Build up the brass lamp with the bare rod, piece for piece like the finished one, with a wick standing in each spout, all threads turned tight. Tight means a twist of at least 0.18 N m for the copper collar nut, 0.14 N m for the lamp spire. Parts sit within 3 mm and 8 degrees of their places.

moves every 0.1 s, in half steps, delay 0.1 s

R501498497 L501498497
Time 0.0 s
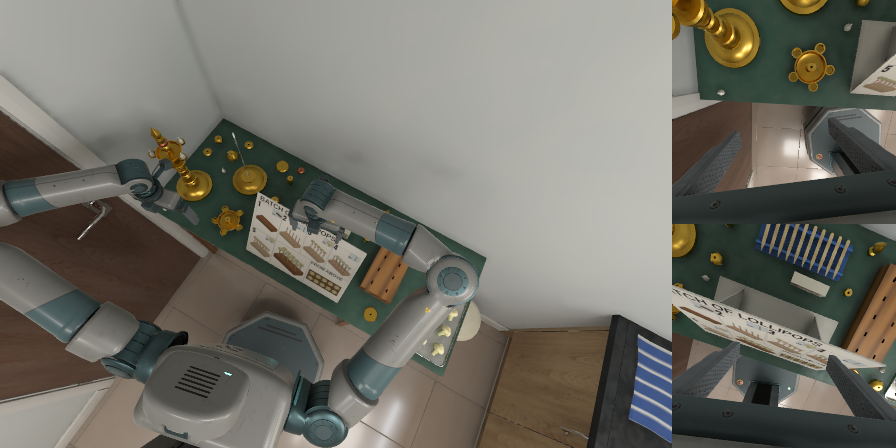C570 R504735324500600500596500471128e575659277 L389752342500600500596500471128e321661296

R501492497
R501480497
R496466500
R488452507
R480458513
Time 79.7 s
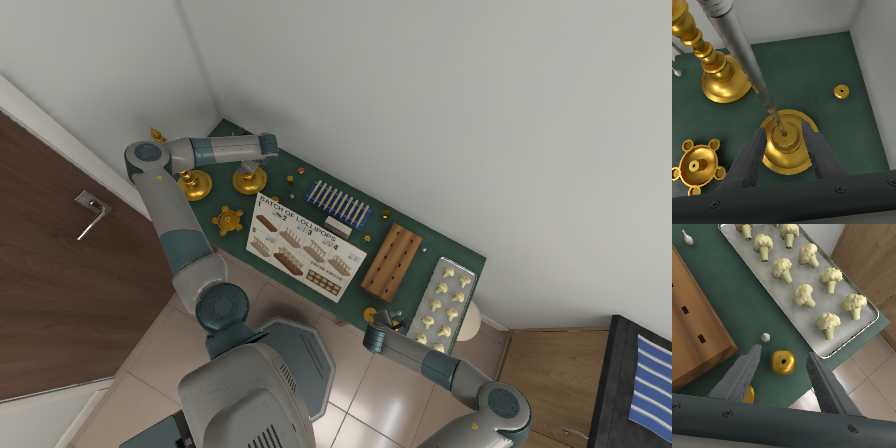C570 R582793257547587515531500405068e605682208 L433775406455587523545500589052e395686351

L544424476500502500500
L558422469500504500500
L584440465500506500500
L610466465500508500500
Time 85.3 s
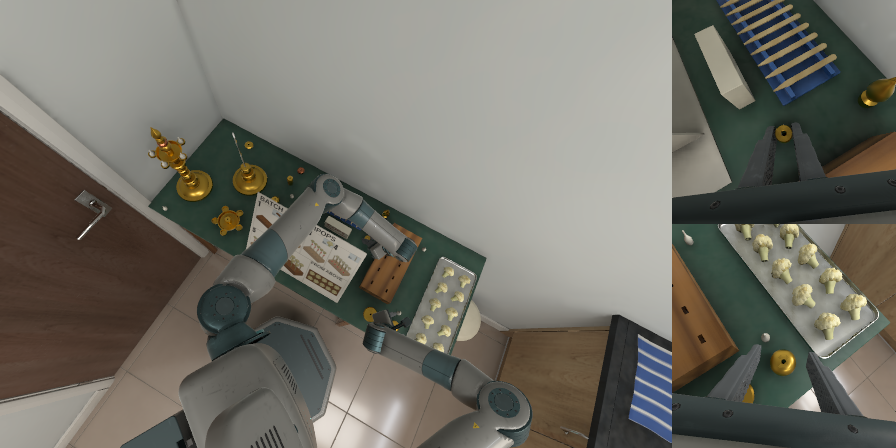C570 R582793257547587515531500405068e605682208 L558806344469587540579500562024e508712348

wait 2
L499490498
L499480498
L499458498
L496438498
L489416502
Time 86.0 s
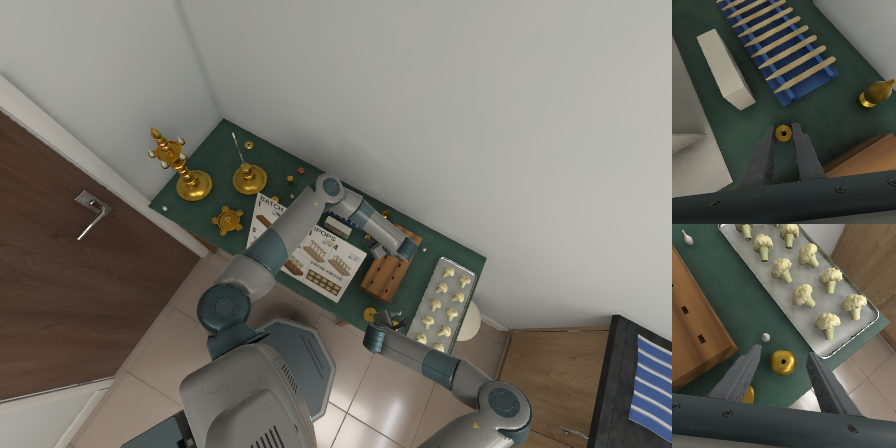C570 R582793257547587515531500405068e605682208 L558804344469587540579500562024e507711348

L480398505e476446526
L468382513e464434534
L455372518e455426537
L446370524e446426538
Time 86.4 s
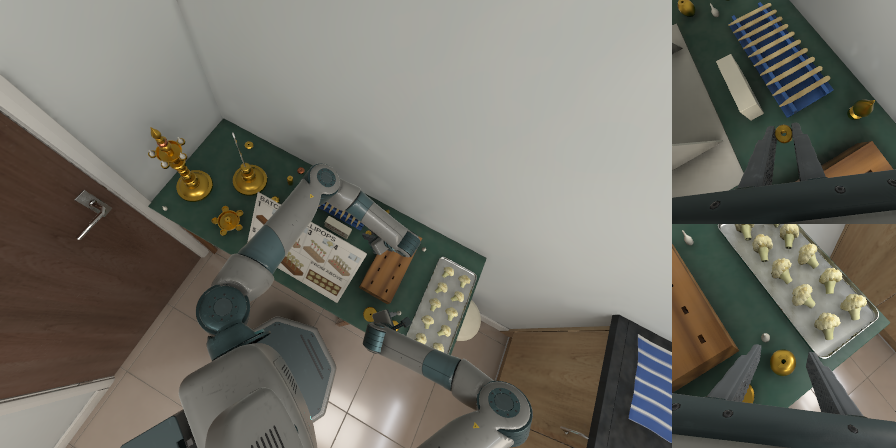C570 R582793257547587515531500405068e605682208 L556790345470587540579499562024e504704353

L440370525e442428536
Re499502498 L432376530e432420535
L420380535
L409390542e409396532
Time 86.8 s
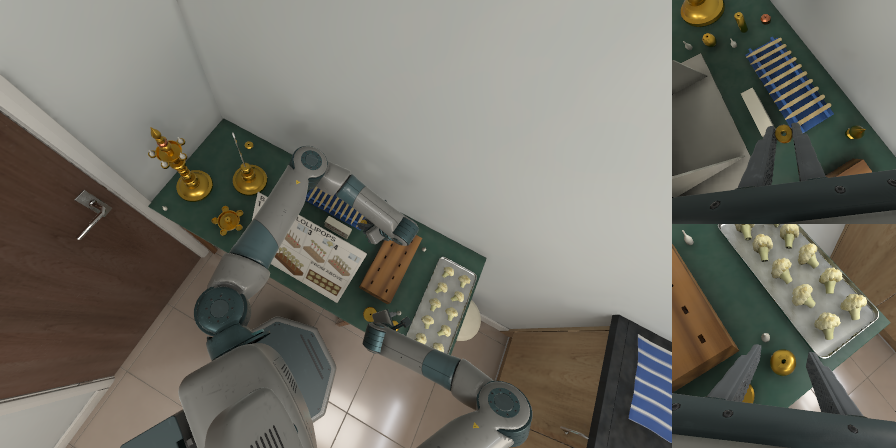C570 R582793257547587515531500405068e605682208 L548771349470587540579499561024e494692359

L397400547e400408529
L387412553e383426527
L379424556e368456525
L374436559499502503500
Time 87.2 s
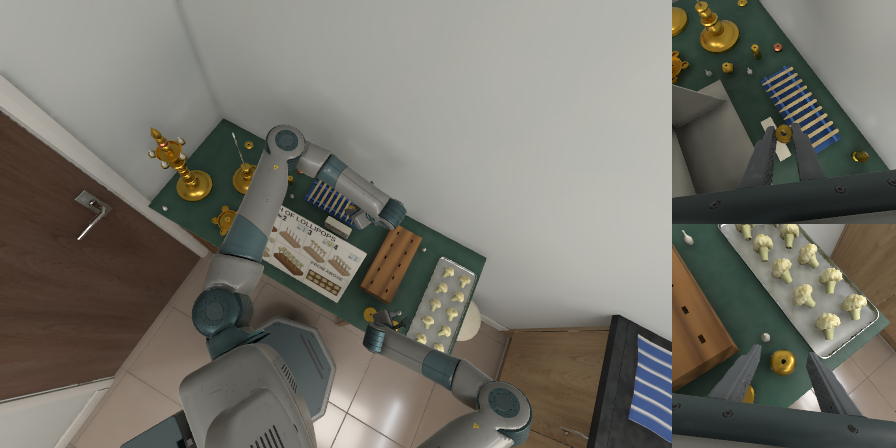C570 R582792257547587515531500405068e605682208 L533755356470587540579499561024e478678364

L372446560499508503500
L371450561501512502500
L371452561501516502500
L371452561501518502500
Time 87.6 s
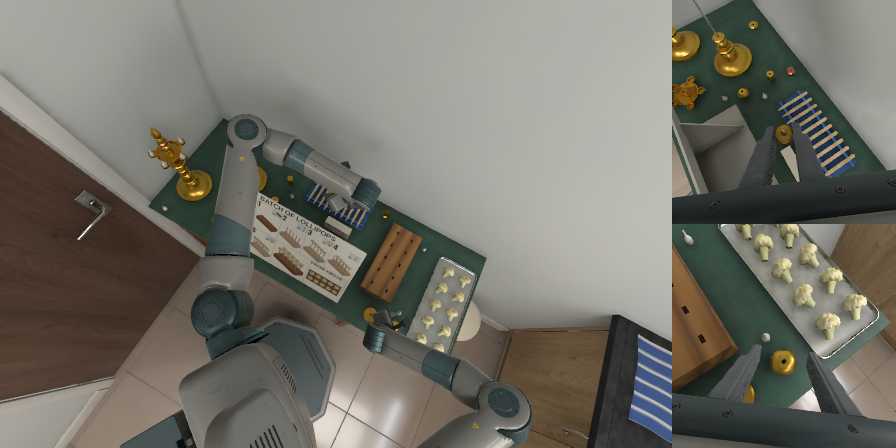C570 R582793257547587515531500405068e605682208 L513746366471587540581500559024e454675367

L372454562501520502500
L370454564501522502500
L372454562501522502500
L370454564501524502500
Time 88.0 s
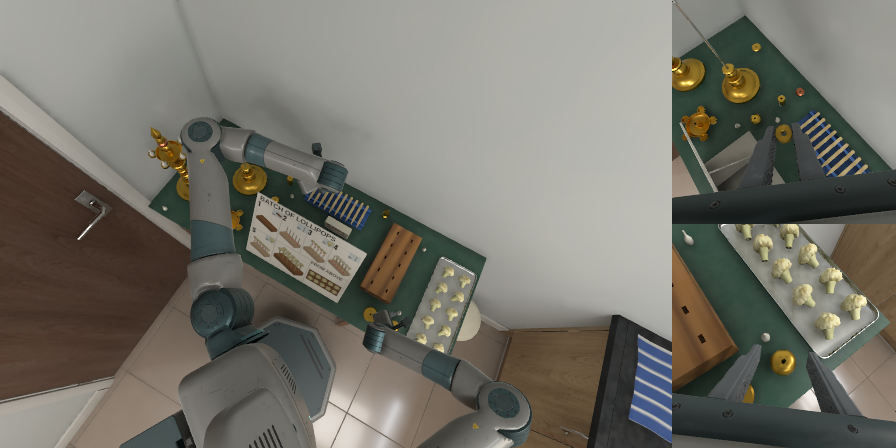C570 R582792257547587515531500405068e605682208 L494739376476587543587500550024e427678364

L372454562503524501500
L371454561503524501500
L372452562503524501500
L372450562501522502500
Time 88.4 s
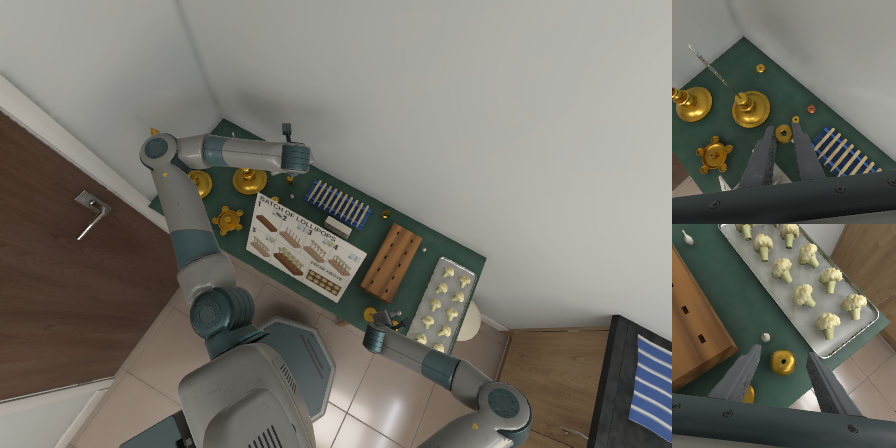C570 R582792257547587515531500405068e605682208 L474732386482587546593499538024e402686355

L372450562501522502500
L373446561501522502500e406522427
L374442559503522501500e415498428
L377438557503520501500e422480431
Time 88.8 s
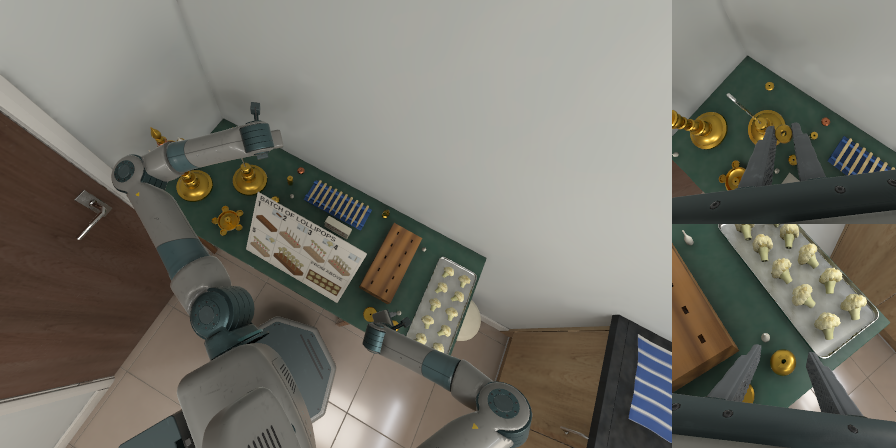C570 R582793257547587515531500405068e605682208 L454725397488587548596499526024e385693343

L387438553503518501500e433466438
L412458540503514501500e452474452
L441484527e467486466
L468500513e484494482
